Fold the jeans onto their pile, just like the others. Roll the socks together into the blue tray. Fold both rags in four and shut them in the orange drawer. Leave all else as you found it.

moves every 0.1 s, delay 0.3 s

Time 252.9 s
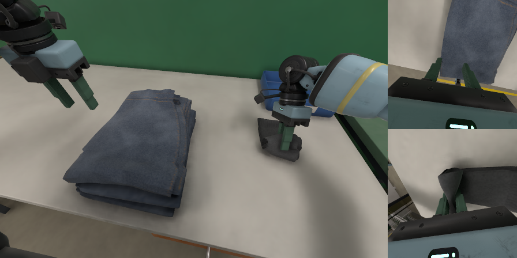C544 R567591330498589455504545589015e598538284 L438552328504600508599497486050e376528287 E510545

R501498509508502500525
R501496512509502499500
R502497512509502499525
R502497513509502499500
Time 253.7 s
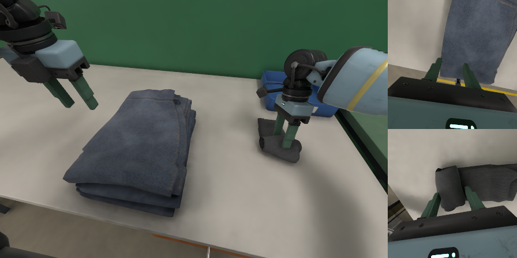C544 R567590337498596473508527596063e601535282 L438552328504600508599497486050e376528287 E510545

R504498516508502499504
R503497513508502499500
R503495510508502499500
R501489505508502499500
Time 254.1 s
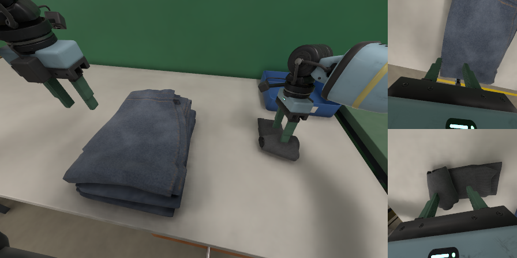C544 R569589344498599484512516598070e602534282 L438552328504600508599497486050e376528287 E510545

R501483502509502498500
R501480499509503498500
R500482497509503499504
R500488494508502499500
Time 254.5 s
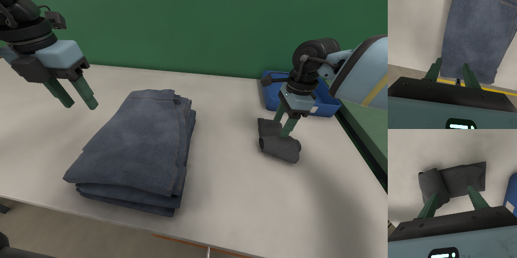C544 R569584346500600497515503599070e605531279 L438552328504600508599497486050e376528287 E510545

R499494492508501498500
R498498489507501498500e514493487
R497498486507502499500
R497498482507502499500
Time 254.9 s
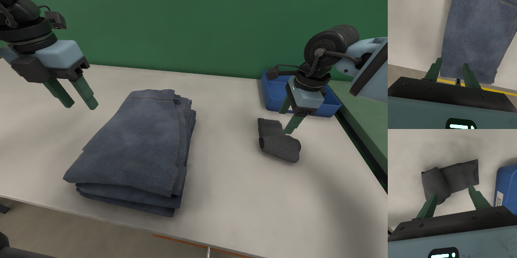C544 R569579344502600510518490598074e611528274 L438552328504600508599497486050e376528287 E510545

R497498479507502499500
R496499476507502499500
R496499476507501499500
R497500485504501499500
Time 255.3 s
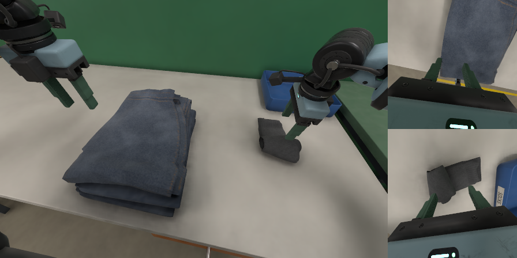C544 R568578337505598521521479595074e618525268 L438552328504600508599497486050e376528287 E510545

R499500495
hold
hold
hold
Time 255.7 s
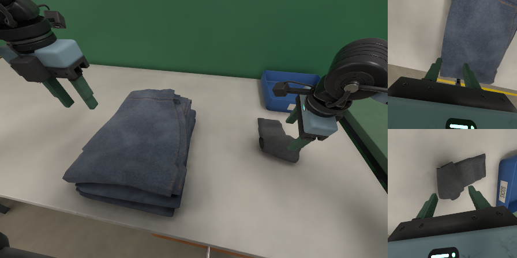C544 R567578330506596527522472593074e622525264 L438552328504600508599497486050e376528287 E510545

R500500498 B501500500
R499500497 B503500500
R499500495 B505500500
R499500494 B507500500
